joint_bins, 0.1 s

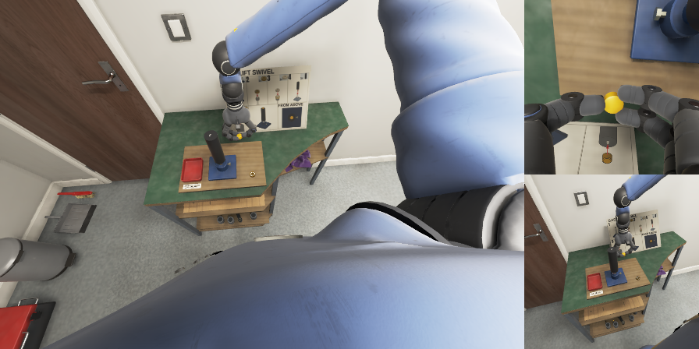R joints 104 22 -125 109 -58 4 93, 694 -70 97, -1 0 -100, 17 99 0, 12, tips 0 -19 158, 15 16 160, -15 16 160. Torso joints 747. Base. Camera 121 -22 764, 46 -12 -88, -26 -96 0

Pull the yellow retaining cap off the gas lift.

124 128 126 125 130 125 125 0 128 128 128 128 128 128 128 128 128 129 128 128 128
